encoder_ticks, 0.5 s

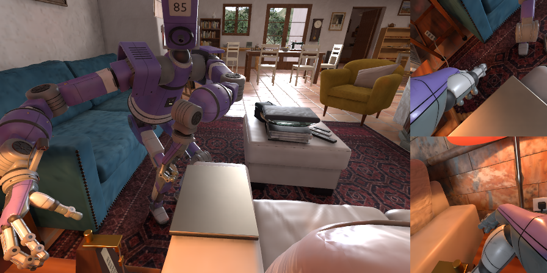R joints 7 75 27 80 124 -23 8, 558 -565 262, 56 53 -64, 74 -66 10, 95, tips 15 -10 123, 21 100 126, 4 101 125, -12 100 122. L joints 124 -19 -93 58 94 -80 -67, 483 -208 208, 35 24 -91, 71 56 42, 0, tips 64 -96 80, 23 -80 105, 5 -84 111, -13 -78 106. Torso joints 155. Camera 980 -541 624, -70 58 -41, 63 77 1
2126,2901,2355,2959,3460,1785,2136,95,15,-10,123,21,100,126,4,101,125,-12,100,122,3461,1833,988,2703,3122,1143,1284,0,64,-96,80,23,-80,105,5,-84,111,-13,-78,106,155

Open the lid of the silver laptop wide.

2110,2962,2332,3034,3416,1843,2163,94,15,-9,124,21,101,126,4,101,125,-12,101,121,3441,1845,982,2684,3105,1143,1251,0,64,-96,80,23,-80,105,5,-84,111,-14,-79,106,155
